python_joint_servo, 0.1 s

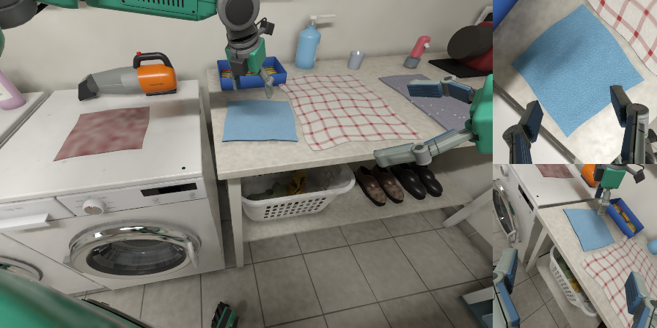R joints 142 47 51 134 88 16 12, 423 -85 1100, 40 74 -55, 91 -27 31, 116. L joints 117 31 65 93 -84 -66 -127, 618 189 1008, 36 -5 -93, -12 -99 0, 82. Torso joints 270. Base. Camera 119 27 1274, 65 23 -73, 34 -94 0
right.servo_j([2.484, 0.818, 0.882, 2.344, 1.530, 0.274, 0.204])
right.gripper.move(0.116)
left.servo_j([2.048, 0.544, 1.135, 1.616, -1.471, -1.144, -2.225])
left.gripper.move(0.082)
torso.move(0.270)
base.move(0.000, 0.000, 0.000)

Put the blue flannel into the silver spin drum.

right.servo_j([2.483, 0.818, 0.881, 2.346, 1.523, 0.272, 0.209])
left.servo_j([1.975, 0.490, 1.139, 1.482, -1.478, -1.105, -2.312])
torso.move(0.272)
